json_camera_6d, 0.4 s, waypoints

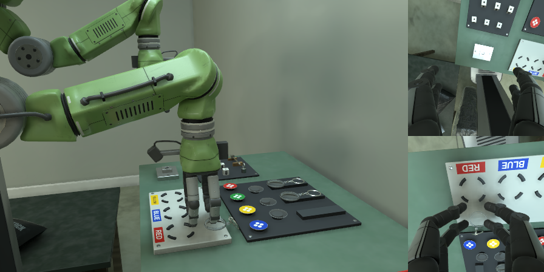R -5 144 591, 4 97 25, -16 -24 96, 30, tips 18 -23 146, 18 22 146, -18 22 146, -18 -22 146. L -142 -88 874, 3 97 25, 37 22 -90, 126, tips 18 74 147, 18 -74 147, -18 -74 147, -18 74 147. Base. Camera 319, -3 -97 -25
{"right": {"position": [-0.005, 0.144, 0.591], "rotation": [-0.987, 0.074, -0.146, -0.159, -0.242, 0.957], "gripper": 0.030, "thumb": [0.018, -0.023, 0.146], "index": [0.018, 0.022, 0.146], "middle": [-0.018, 0.022, 0.146], "ring": [-0.018, -0.022, 0.146]}, "left": {"position": [-0.142, -0.088, 0.874], "rotation": [0.929, -0.120, 0.351, 0.370, 0.219, -0.903], "gripper": 0.126, "thumb": [0.018, 0.074, 0.147], "index": [0.018, -0.074, 0.147], "middle": [-0.018, -0.074, 0.147], "ring": [-0.018, 0.074, 0.147]}, "base": [0.000, 0.000, 0.000]}

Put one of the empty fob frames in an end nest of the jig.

{"right": {"position": [0.017, 0.144, 0.600], "rotation": [-0.997, 0.017, 0.072, 0.066, -0.250, 0.966], "gripper": 0.032, "thumb": [0.018, -0.024, 0.147], "index": [0.018, 0.024, 0.147], "middle": [-0.018, 0.024, 0.146], "ring": [-0.018, -0.024, 0.146]}, "left": {"position": [-0.142, -0.088, 0.874], "rotation": [0.929, -0.119, 0.351, 0.370, 0.219, -0.903], "gripper": 0.126, "thumb": [0.018, 0.074, 0.147], "index": [0.018, -0.074, 0.147], "middle": [-0.018, -0.074, 0.147], "ring": [-0.018, 0.074, 0.147]}, "base": [0.000, 0.000, 0.000]}
